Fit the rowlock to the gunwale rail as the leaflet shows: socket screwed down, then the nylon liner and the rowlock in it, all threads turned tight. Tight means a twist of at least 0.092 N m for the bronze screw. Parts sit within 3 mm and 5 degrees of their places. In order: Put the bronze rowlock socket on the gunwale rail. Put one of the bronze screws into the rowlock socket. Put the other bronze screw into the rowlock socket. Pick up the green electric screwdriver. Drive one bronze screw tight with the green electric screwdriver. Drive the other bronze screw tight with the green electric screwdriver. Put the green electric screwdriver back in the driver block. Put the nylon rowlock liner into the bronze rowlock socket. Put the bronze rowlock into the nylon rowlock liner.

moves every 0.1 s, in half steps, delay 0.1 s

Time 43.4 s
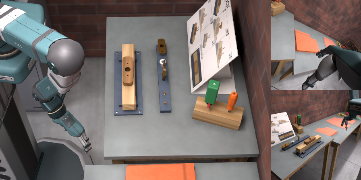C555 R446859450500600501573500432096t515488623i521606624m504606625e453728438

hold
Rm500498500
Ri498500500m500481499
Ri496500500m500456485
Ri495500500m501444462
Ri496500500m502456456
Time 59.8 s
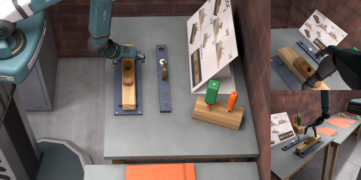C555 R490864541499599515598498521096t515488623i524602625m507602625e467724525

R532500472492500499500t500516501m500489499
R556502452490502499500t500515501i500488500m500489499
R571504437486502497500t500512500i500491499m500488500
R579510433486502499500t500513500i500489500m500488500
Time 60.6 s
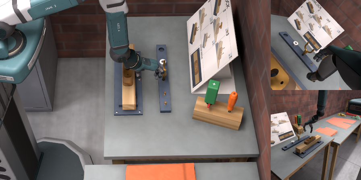C555 R513868525500600502598500520049t515516624i524579625m507580625e472728511

R565554493t500509500i500495500m500495500
R546542497500502498500t500503500i500495500m500495500
R530528498t500503500
R518516499t500503499i500497499m500497499
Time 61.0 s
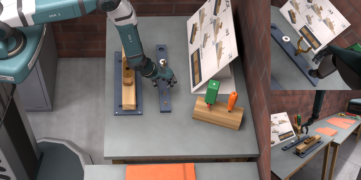C555 R527879523499600500598501519029t515525625i524569625m507569625e476741509

Rt501513497i499493498m500493498
Rt501505499i500497499m500498499
Rt501509498i500495499m500496499
Rt499494501i501503501m500503501
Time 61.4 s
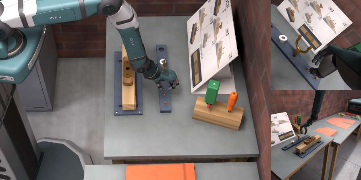C555 R529881523500600500598500518015t516533623i523563624m507563624e476744509

hold
hold
Rt500497501
hold
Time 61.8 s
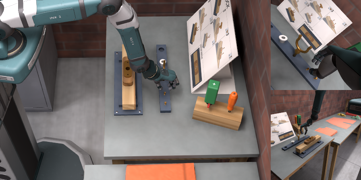C555 R529881523500600500598500518022t515529624i524565625m507566625e476744509

hold
R500516498
R498532498
R498538500
R500530500
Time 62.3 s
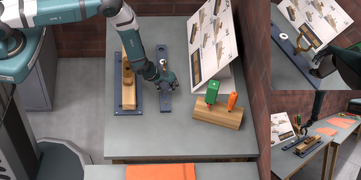C555 R529884522500600500598500518023t515528624i524566625m507566625e476747509

R500524500
R500518500
R502510500
hold
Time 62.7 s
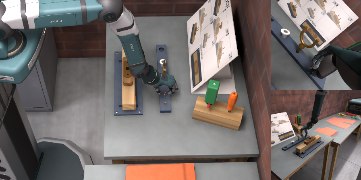C555 R529889523500600500598500518023t515528624i524566625m507566625e476752509

hold
hold
Rt500505500i500496500m500496500
hold
Rt500505500i500496500m500496500
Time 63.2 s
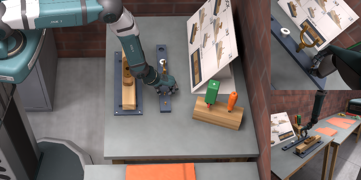C555 R529890523500600500598500518020t515529624i524564625m507565625e476753509

Rt500504500i500496500m500496500
Rt500504500i500496500m500496500
Rt500504500i500496500m500496500
Rt500504500i500496500m500496500
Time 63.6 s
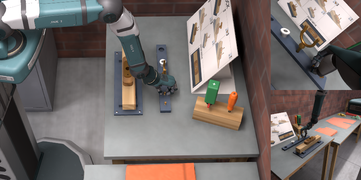C555 R529890523500600500598500518010t515535624i524559625m507560625e476753509

Rt500504500i500496500m500496500
Rt500504500i500495500m500496500
Rt500504500i500495500m500495500
Rt500499500m499500500
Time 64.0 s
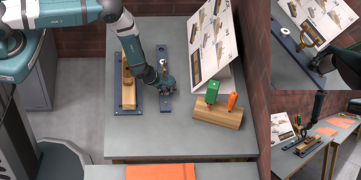C555 R529890523500600500598500518002t515538625i524555626m507555625e476753509

Rt500502499i499500499m500500499
hold
Rt500505499i499500500m500498500
hold
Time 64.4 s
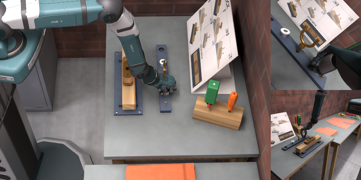C555 R529890523500600500598500518002t515538624i524555625m507555625e476753509

Ri500497500
hold
R500492500
R500480500
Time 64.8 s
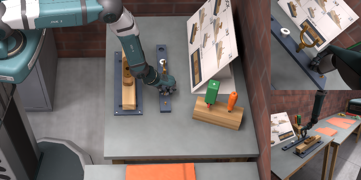C555 R529890523500600500598500518000t515539625i524554626m506554626e476753509

R496462500
R492446499
R484432503500498500500
R477424506
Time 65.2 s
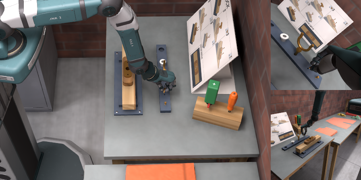C555 R528881523501600500598499518000t515539625i524554626m506555626e476745509

R467424514500496502500
R456432525500492502500
R445448538500488500500
R439464546500486500500
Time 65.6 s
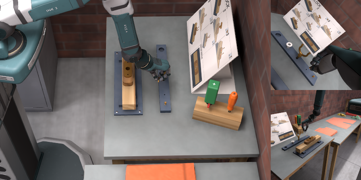C555 R521866526501600500597499522000t515539625i524554626m506555626e473729511

R434476551500486502500
R436482554500484502500
R440488556500484502500
R446494554500484500500
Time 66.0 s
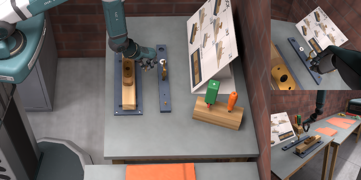C555 R507861536500600500594500533000t515539625i524554626m506555626e468722518

R452502553500486500500
R456506549500486500500
R465506542500488502500
R474504532500492502500
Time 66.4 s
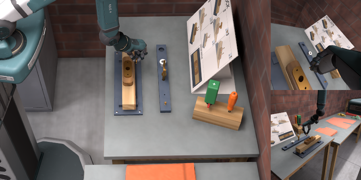C555 R498861546501600500590500543000t515539625i524554626m506555626e465721526

R484502521502496500500
hold
hold
hold
